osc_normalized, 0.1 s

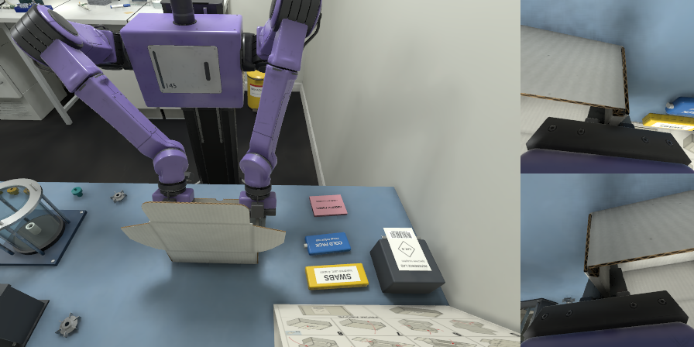R 528 -3 36, 46 -1 -89, 4 100 0, 14. L 531 216 27, 45 -1 -89, 3 100 0, 13. Base. Camera 883 211 655, -68 2 -73, 1 100 2

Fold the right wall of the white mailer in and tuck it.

[0.000, 0.003, -0.027, 0.004, 0.003, 0.005, 0.76, 0.001, -0.001, -0.023, 0.000, 0.000, 0.000, 0.77, 0.000, 0.000, 0.000]
